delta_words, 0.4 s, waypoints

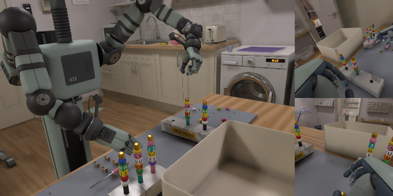R -65 337 578, 45 72 52, 75 1 -66, 20, tips 14 16 90, 14 61 92, 6 37 62, -8 34 55. L 129 209 857, -46 87 -18, -37 0 93, 12, tips 14 -22 91, 14 -57 91, 5 -37 62, -9 -34 56. Base. Camera 410, -3 32 95, 100 8 0

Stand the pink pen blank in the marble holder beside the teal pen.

R left 72 down 20 near 51 tipnear 9 cw 3 tipleft 7 close 4t500503500i500497500m500500500r500500500 L left 1 up 18 away 78 tipaway 4 ccw 1 tipright 8 close 1t500500500i500500500m500500499r500500500
